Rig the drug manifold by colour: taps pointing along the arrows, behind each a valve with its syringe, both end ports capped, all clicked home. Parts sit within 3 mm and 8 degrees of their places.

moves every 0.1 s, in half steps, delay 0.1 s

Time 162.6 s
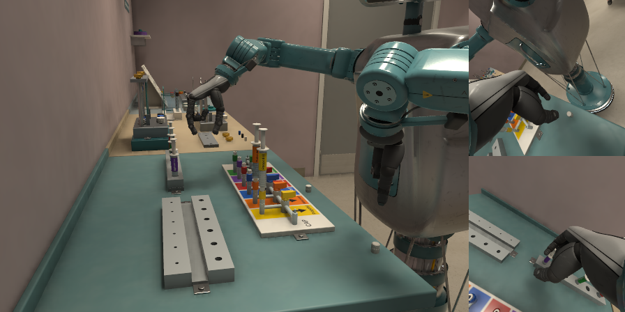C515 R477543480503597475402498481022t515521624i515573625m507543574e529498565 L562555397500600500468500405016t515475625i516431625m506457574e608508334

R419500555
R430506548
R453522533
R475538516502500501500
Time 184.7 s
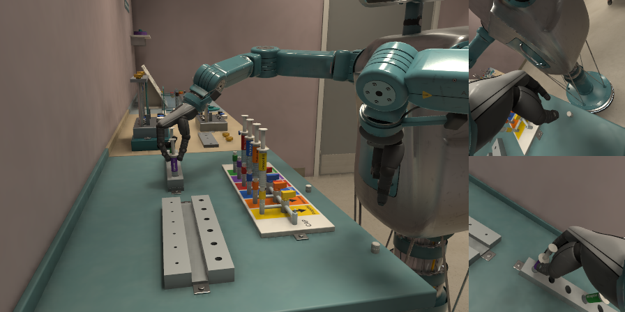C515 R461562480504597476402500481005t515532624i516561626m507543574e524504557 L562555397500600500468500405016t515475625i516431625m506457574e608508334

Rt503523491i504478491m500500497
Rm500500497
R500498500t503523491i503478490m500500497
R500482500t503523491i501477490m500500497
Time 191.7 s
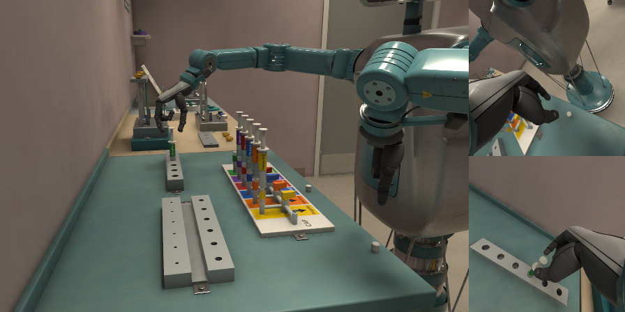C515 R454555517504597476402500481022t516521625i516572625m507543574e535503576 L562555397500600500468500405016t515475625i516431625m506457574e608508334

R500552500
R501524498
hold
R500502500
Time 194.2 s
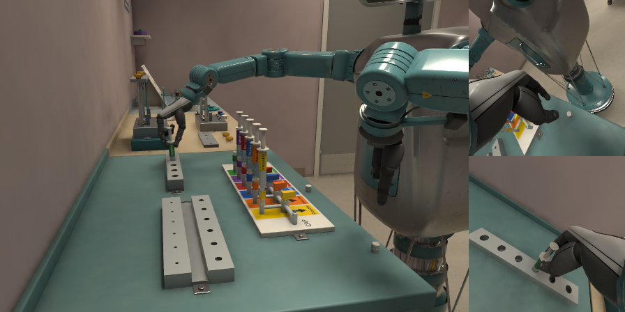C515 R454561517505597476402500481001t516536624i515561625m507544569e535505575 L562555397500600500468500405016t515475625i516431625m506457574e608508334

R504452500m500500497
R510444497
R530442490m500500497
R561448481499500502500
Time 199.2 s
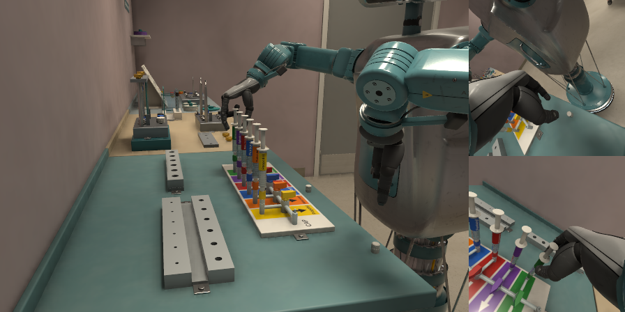C515 R501546504498597474402492481021t515523624i515573625m507544568e551499590 L562554397500600500468500405016t515475625i516431625m506457574e608508334

R500436500e505470498
R503422499500498500500i500499500m500500502e508464497
R508432495500492500500m500500502
R518456486503484499500m500500501
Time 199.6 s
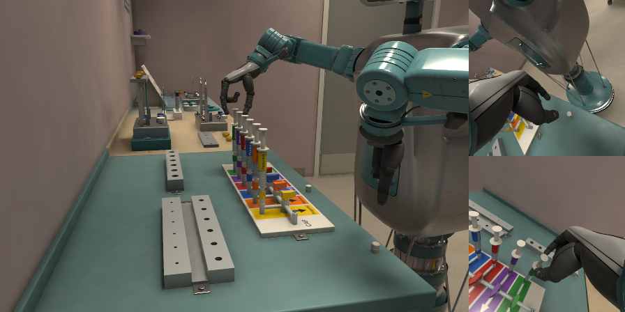C515 R501532503498597474402492480022t515522625i515573625m506543573e552492590 L562555397500600500468500405016t515475625i516431625m506457574e607508334

R533484474504474500500
R548504465504466500500
R554518461504462500500
R550522464506462502500
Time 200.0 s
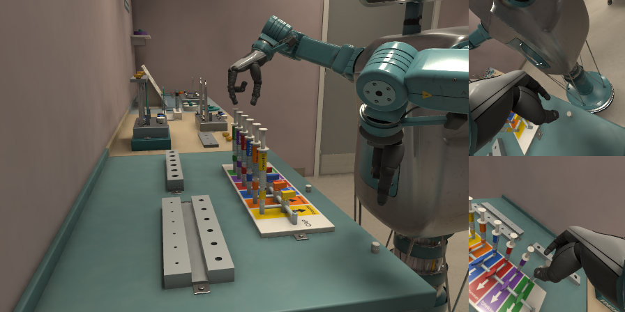C515 R510529498503597477409493460022t515521625i515573625m506543574e551491589 L562554397500600500468500405016t515475625i516431625m506457574e608508334

R545524466506462502500
R544522468504462500500
R543520467504462501500
R542520469504462501500
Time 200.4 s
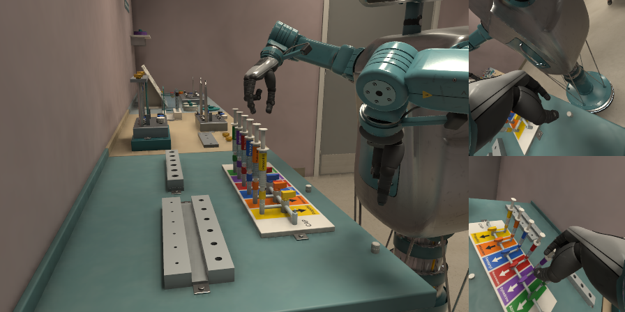C515 R520534490507598483423494436022t515521625i515573625m506543574e547492586 L562555397500600500468500405016t515475625i516431625m506457574e608508334

R542520469506462502500e481494482
R541520471506462502500
R539520470503462503500
R539520470503462503500
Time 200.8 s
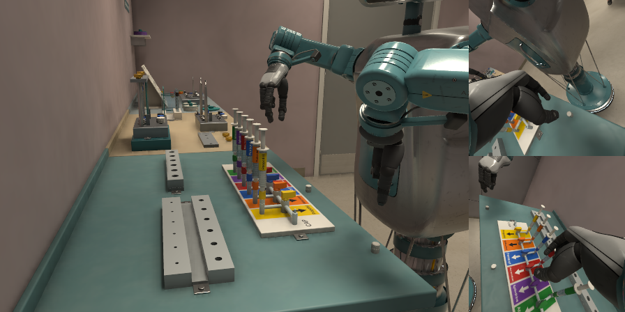C515 R528538484509599489444496417022t515521625i515573625m506543574e543492582 L562555397500600500468500405016t515475625i516431625m506457574e608508334

R539520470503462503500
R541520471503462503500
R540520473503462503500
R540520473503462503500
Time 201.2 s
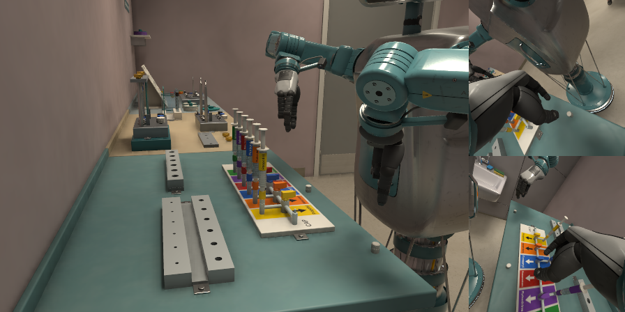C515 R537542478509599494470497405022t515521625i515573625m506543574e537493576 L562555397500600500468500405016t515475625i516431625m506457574e608508334

R539524472502462505500e472502461
R536530473502462505500
R527540480500464504500
R518550487500464504500
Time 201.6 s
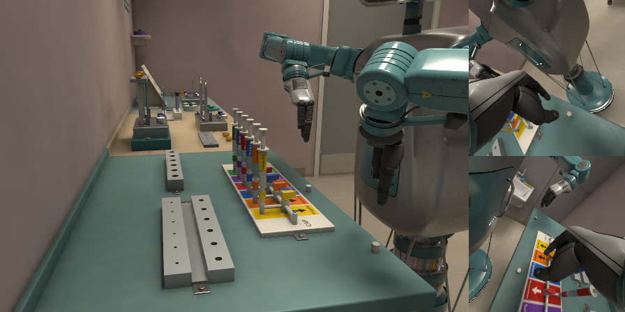C515 R545548473506600498498498400022t515521625i515573625m506543574e531495568 L562555397500600500468500405016t515475625i516431625m506457574e608508334

R508558495500462504500
R503562497500462504500
R500568500500462506500
R500572500500464506500e488540480
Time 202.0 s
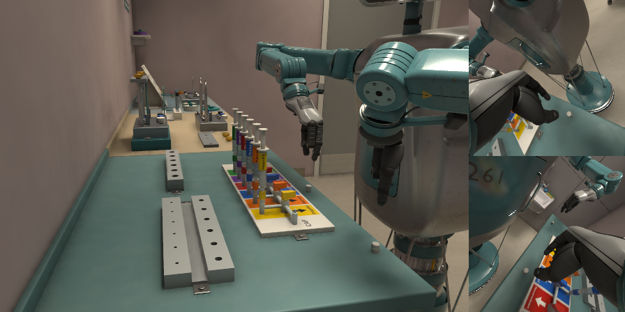C515 R546561471503600500525499403022t515521625i515573625m506543574e528504564 L562555397500600500468500405016t515475625i516431625m506457574e608508334

R500564500500470504500e489532483
R500550500500478504500
R499528502
hold
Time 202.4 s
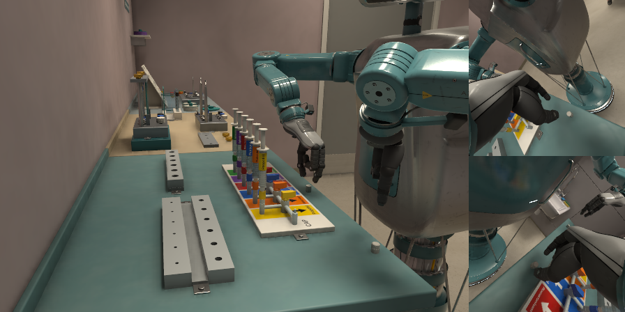C515 R546573471500600500544500410022t515521625i515573625m506543574e526510562 L562555397500600500468500405016t515475625i516431625m506457574e608508334

R500500500500500500500
hold
hold
R502508501
R502516501
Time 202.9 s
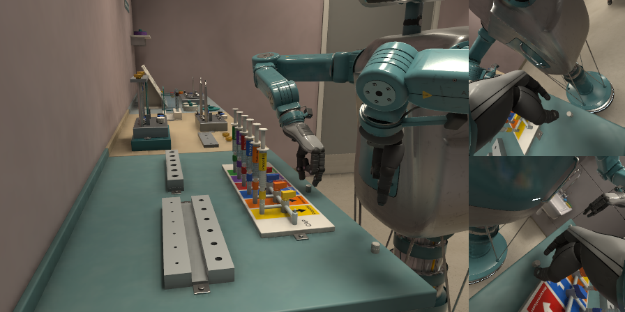C515 R546573471500600500544500410022t515521625i515573625m506543574e526510562 L562555397500600500468500405016t515475625i516431625m506457574e608508334

R500524500
R500526500
R500516500
hold
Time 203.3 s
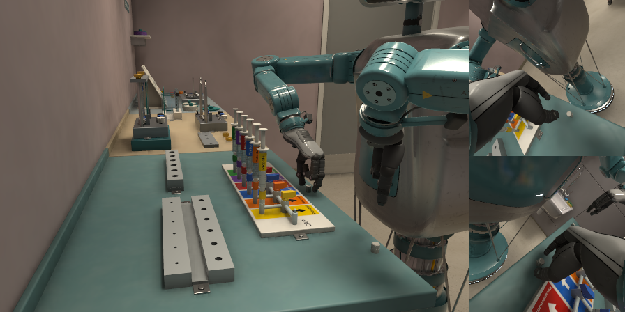C515 R547578472500600500544500410022t515521625i515573625m506543574e526513561 L562555397500600500468500405016t515475625i516431625m506457574e608508334

hold
Rt500503500i500497500
Rt500506500i500495500
Ri500495500
Rt500505500i500495500
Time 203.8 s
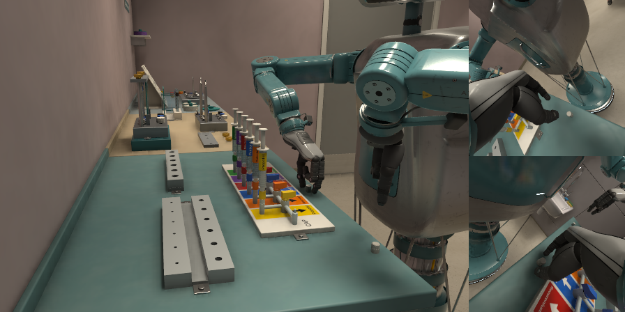C515 R547578472500600500544500410015t515526625i515569625m506543574e526513561 L562555397500600500468500405016t515475625i516431625m506457574e608508334

Rt500505500i500495500
Rt500505500i500495500
Rt500504500i500495500
Rt500505500i500495500
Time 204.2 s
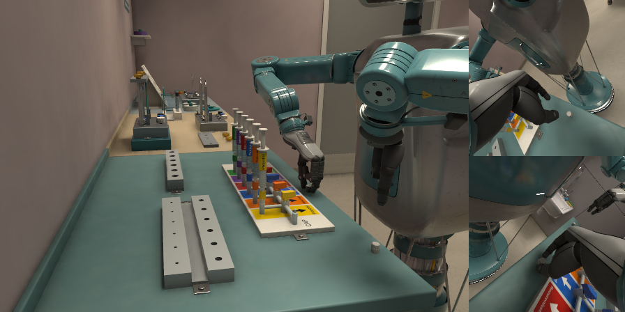C515 R547578472500600500544500410007t515532625i515563626m506543574e526513561 L562555397500600500468500405016t515475625i516431625m506457574e608508334

Rt500505500i501494500
Rt500505500i501494500
Rt500502499i500497499
Rt501507497i501493497m500500499
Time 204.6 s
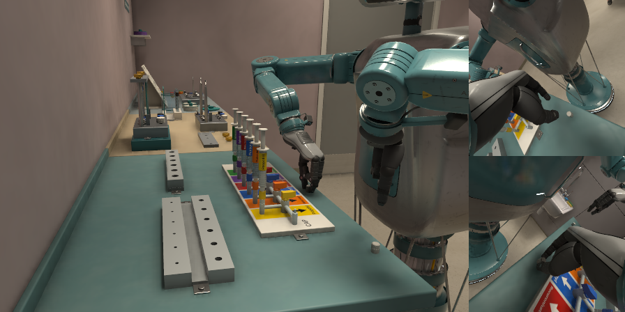C515 R547578471500600500544500410003t515534625i516560626m506543574e526513561 L562555397500600500468500405016t515475625i516431625m506457574e608508334

R500502500t501512495i502488495m500500497
Rt501514495i502488495
R500498500t501513496i502488496m500500497
R500482500m500500497
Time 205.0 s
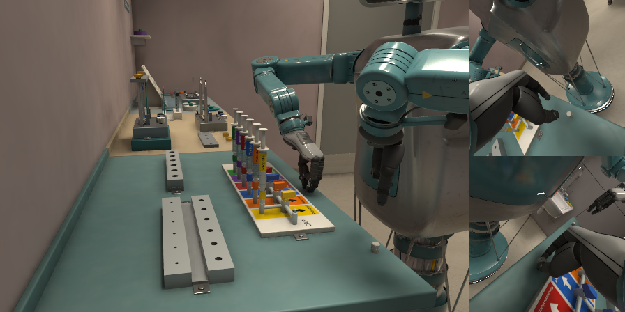C515 R547578472500600500544500410001t515535624i516558625m506544571e526513561 L562555397500600500468500405016t515475625i516431625m506457574e608508334

R499464502t501510497i502490497m500500497
R492454510t501506498i501494498m500500497
R483454523t500505499i500495499m500500497
R465462547m500500497
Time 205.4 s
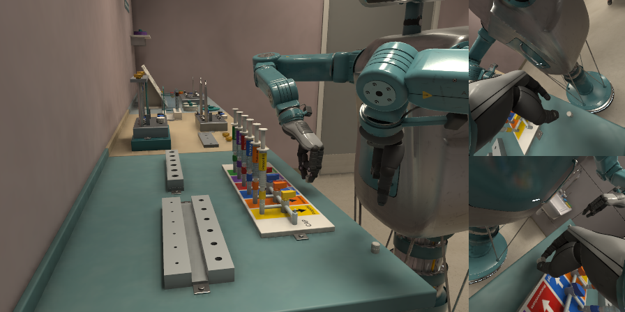C515 R545570474500600500544500410002t515535624i516559625m506544567e528509565 L562555397500600500468500405016t515475625i516431625m506457574e608508334

R448472568e538486562
R437480581i501494498m500501498e546492569
R433484586t501507498i501492497e547498561
R432488588t501509497i501491497m500501498e546502554
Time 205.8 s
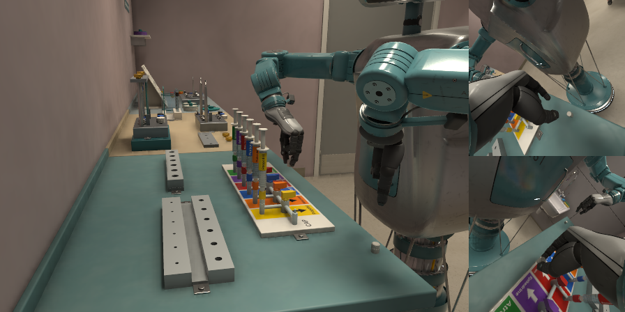C515 R532565490500600499544499410002t515534624i516559625m506545565e537507579 L562555397500600500468500405016t515475625i516431625m506457574e608508334

R432488588t502511497i502491497e538502540
R432488588t502512496i502490496e533500532
R433488586t502513496i502488496m500500499e527498525
R440494580e518500515
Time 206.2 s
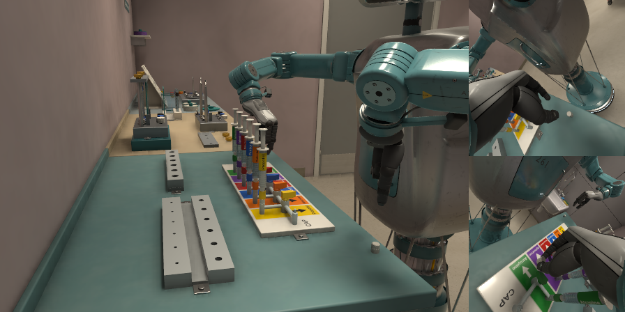C515 R518562509500600499544499410002t516535624i516559625m506545563e545508587 L562555397500600500468500405016t515475625i516431625m506457574e608508334

R446502569e510502508
R463512546
R482522525t501510497i501490497
R494518510t501506498i501494498
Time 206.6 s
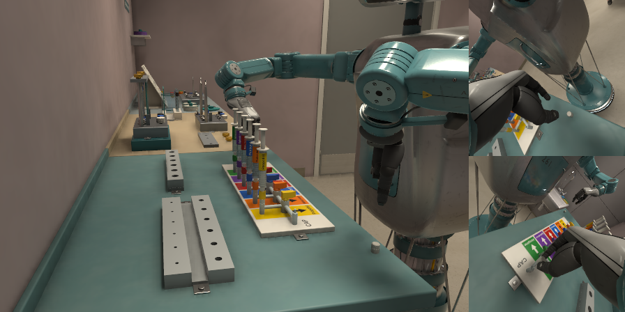C515 R510564519500600499544499410002t516535624i516559625m506545563e547509588 L562555397500600500468500405016t515475625i516431625m506457574e608508334

Rt501504499i501495499m500500501
Ri501495498
hold
R499500497m500499501
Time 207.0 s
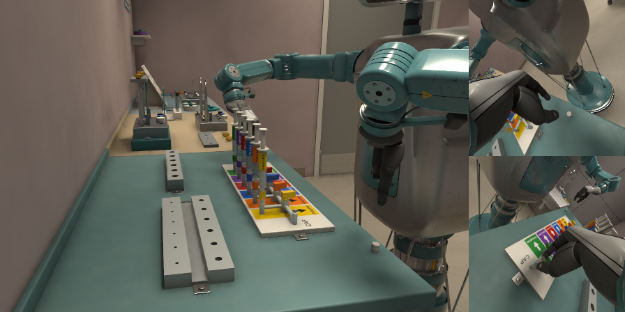C515 R510565520500600500544500410003t516534624i516559625m506545564e547509588 L562555397500600500468500405016t515475625i516431625m506457574e608508334

R496504499
R496508500
R497510501
R498510499
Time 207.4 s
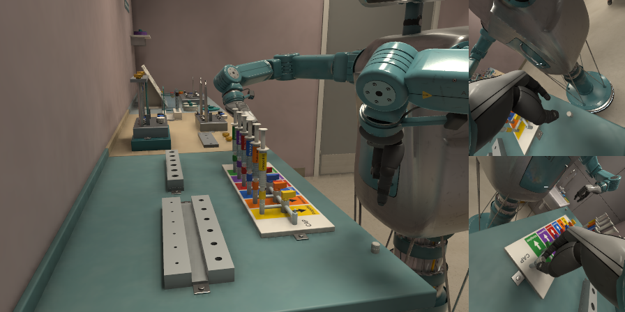C515 R509567520500600500544500410002t516534624i516559625m506544565e546509588 L562555397500600500468500405016t515475625i516431625m506457574e608508334

R501512498
R501514498
R500510500
hold
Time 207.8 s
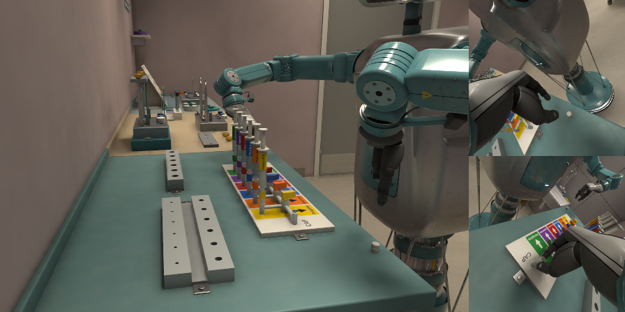C515 R509569519500600500544500410002t516534624i516559625m506544565e546510587 L562555397500600500468500405016t515475625i516431625m506457574e608508334

hold
hold
R500500500t500503499i500498499
Rt499500500i500499500
R500502500t500499500i500501500
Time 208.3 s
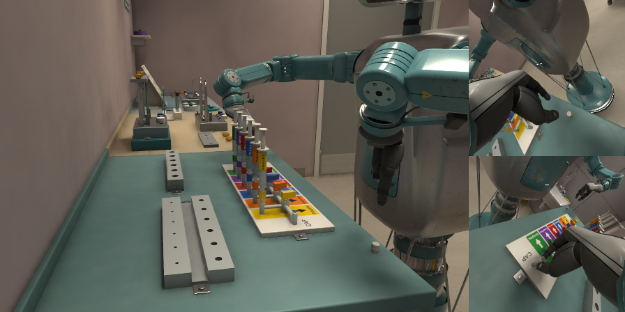C515 R509569519500600500544500410003t516534624i516559625m506544565e546510587 L562555397500600500468500405016t515475625i516431625m506457574e608508334

Rt500498500i500502500
R500500500t500498500i500502500
R500494500t501497500i500503500
R500478500t500493500i500506500m500499503
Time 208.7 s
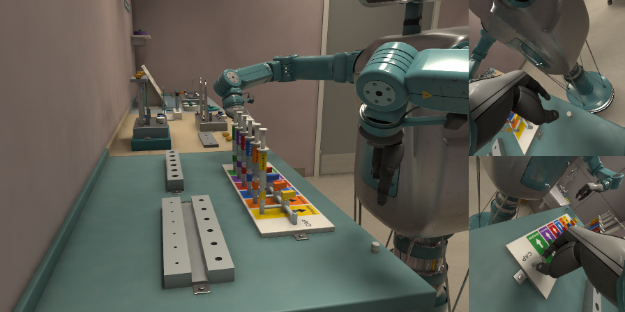C515 R509569519500600500544500410006t516532625i516561625m506544565e546510587 L562555397500600500468500405016t515475625i516431625m506457574e608508334

R499464504m500499505
R490474520i499505500m500500504
R483492534m500500502
R487504527m500500502
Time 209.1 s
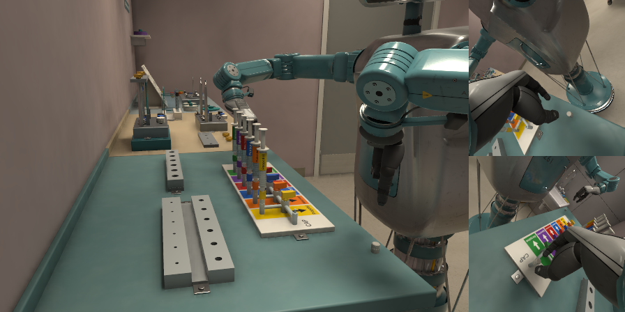C515 R508564522500600500544500410015t515526624i516568625m506543569e547509588 L562555397500600500468500405016t515475625i516431625m506457574e608508334

R496508511m500500502
R499516504m500500502
R499522504m500500502
R500522504m500500502
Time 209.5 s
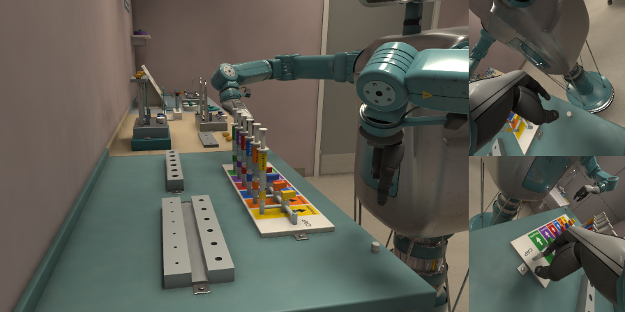C515 R507566525500600499544499410016t515525624i515568625m507543571e547510589 L562555397500600500468500405016t515475625i516431625m506457574e608508334

R500528506m500500502
R500530506i500501501m500500502
hold
Ri500503502m500501501
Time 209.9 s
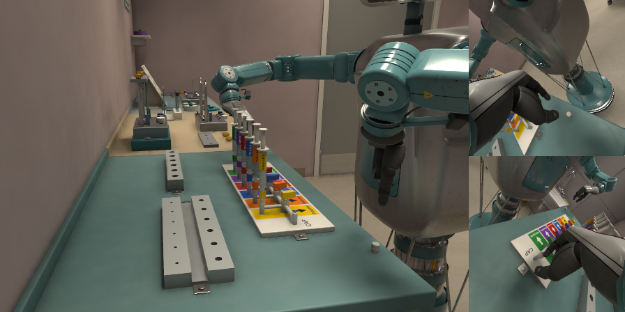C515 R507566524500600498544498410014t515525624i515566624m507543573e548511589 L562555397500600500468500405016t515475625i516431625m506457574e608508334

hold
Ri500504503
R503530503i499505502
R504532500
Ri499507502
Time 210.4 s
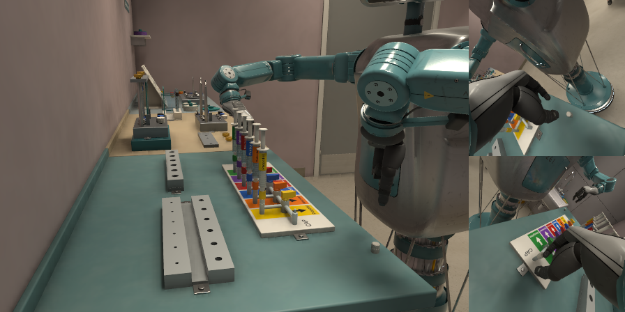C515 R507566524500600497544498410014t515525624i516564624m507544574e548511589 L562555397500600500468500405016t515475625i516431625m506457574e607508334

Ri499509503
Ri499510503
Ri499512503
Ri499512502
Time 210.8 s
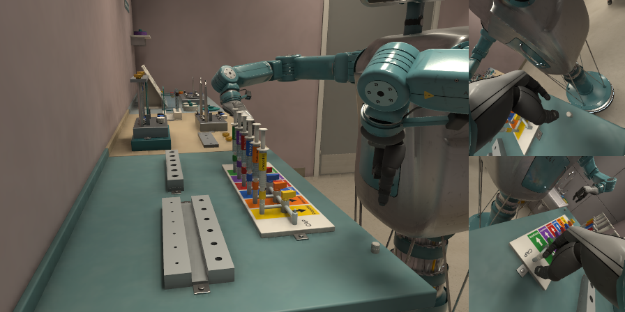C515 R507566524500600497544498410014t515525624i516564625m507544574e548511589 L562555397500600500468500405016t515475625i516431625m506457574e607508334

R504532501i499513502
R506534496i499514502e495500496
R506534496i499515502
Ri498518503
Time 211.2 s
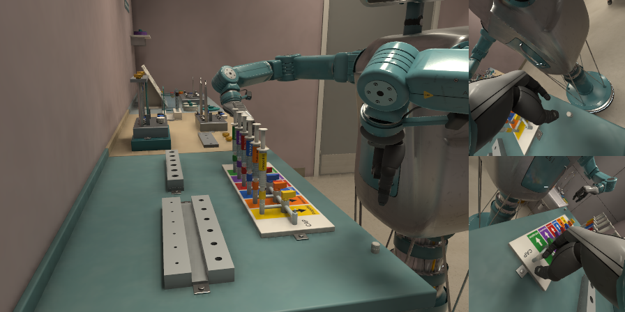C515 R507566523500600498544498410012t515525624i516561624m507544574e547510589 L562555397500600500468500405016t515475625i516431625m506457574e607508334

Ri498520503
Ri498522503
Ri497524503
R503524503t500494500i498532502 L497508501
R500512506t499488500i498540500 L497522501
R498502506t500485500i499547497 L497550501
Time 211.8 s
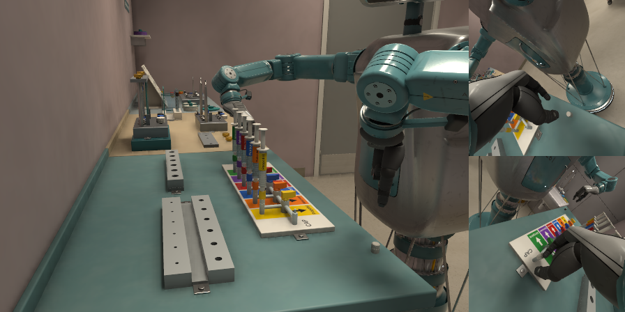C515 R507566524500600499544499410024t515520625i515574626m507544574e547510589 L562557397500600500468500405016t515475625i516431625m506457574e607508334

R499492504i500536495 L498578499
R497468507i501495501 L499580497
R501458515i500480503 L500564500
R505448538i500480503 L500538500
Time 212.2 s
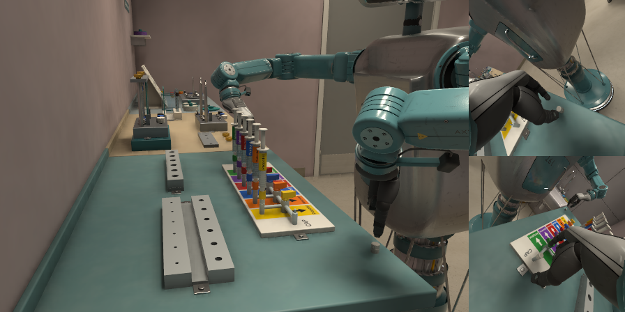C515 R507561526500600500544500410045t515509625i515595625m507544574e548508589 L562572397500600500468500405016t515475625i516431625m506457574e606510334

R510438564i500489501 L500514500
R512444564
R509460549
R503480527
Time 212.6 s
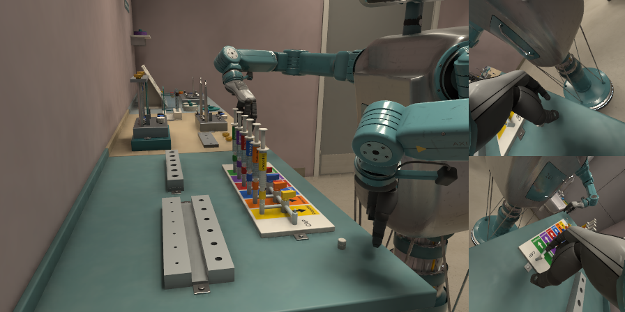C515 R509550538500600500544500410040t515509625i515584626m507544574e555506594 L562573397500600500468500405016t515475625i516431625m506457574e606511334

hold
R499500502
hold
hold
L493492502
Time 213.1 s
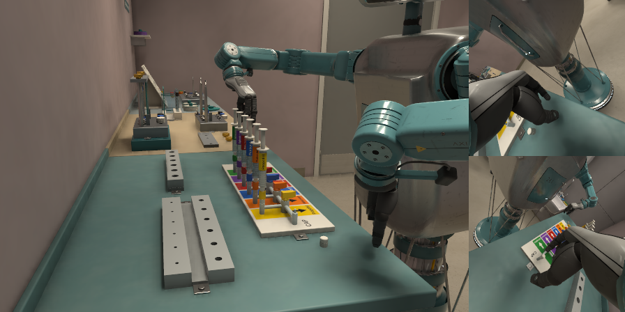C515 R509549539500600500544500410040t515509625i515584626m507544574e556505594 L561573397500600500468500405016t515475625i516431625m506457574e606511334

L483482504
L457480511
L432486517e429508507
L419496521e413508514
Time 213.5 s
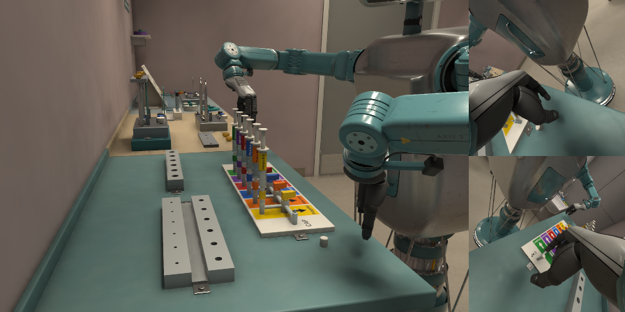C515 R509549539500600500544500410040t515509625i515584626m507544574e555505594 L553570399500600500468500405016t515475625i516431625m506457574e597512335

L422504519e418508518
L443516515
L467522507
L489518502
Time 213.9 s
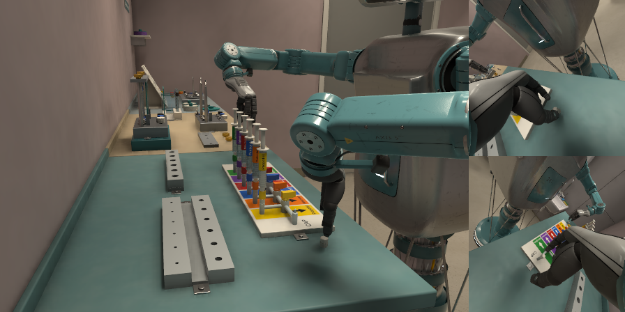C515 R509549539500600500544500410040t515509625i515584626m507544574e555505594 L541572403500600500468500405016t515475625i516431625m506457574e584514338

L497508501
hold
hold
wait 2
L500508500
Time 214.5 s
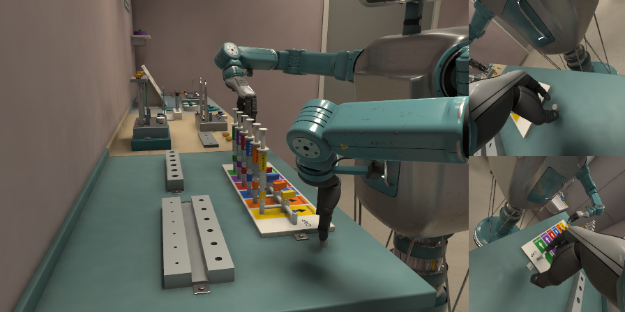C515 R509549539500600500544500410040t515509625i515584626m507544574e555505594 L540573403500600500468500405016t515475625i516431625m506457574e584514338

L498516499501500498500
L498524499
L500526500
L500518500
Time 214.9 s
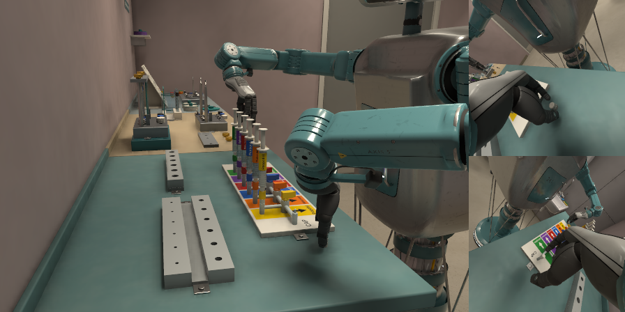C515 R509549539500600500544500410040t515509625i515584626m507544574e555505594 L540578403501600500468500405016t515475625i516431625m506457574e583516338

L500506500
hold
hold
Lt500494500i499504500
hold
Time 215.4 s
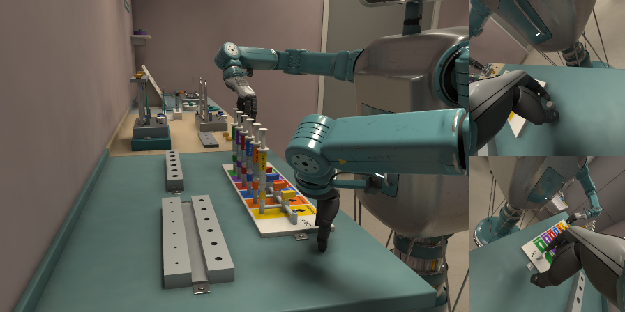C515 R509549539500600500544500410040t515509625i515584626m507544574e555505594 L540579403501600500468500405014t515474625i515432625m506457574e583516338

Lt500494500i500504500
Lt500495500i500505500
Lt500495500
Lt500495500i500505500
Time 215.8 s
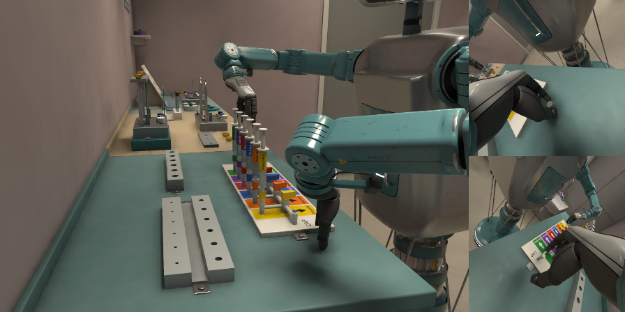C515 R509549539500600500544500410040t515509625i515584626m507544574e555505594 L540579403500600500468500405004t515466625i515437625m506457574e583516338

Lt500495500i501505500
Lt500499500i500501500
Lt501494498i501505498m500500499
Lt501489496i501510496m500500497
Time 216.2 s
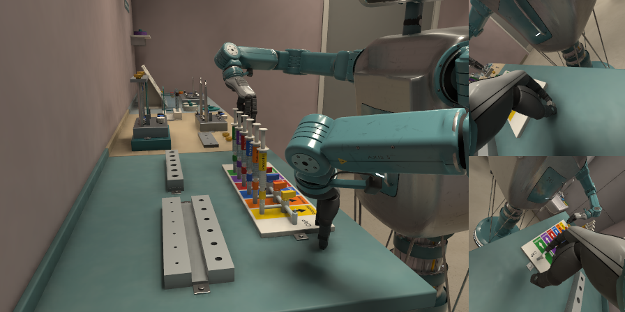C515 R509549539500600500544500410040t515509625i515584626m507544574e555505594 L540579403500600500468500405002t515465625i516439626m506457574e583516338

Lt501486495i502513496
Li502512496m500500497
L499490502i502513496m500500497
L495474507m500500497
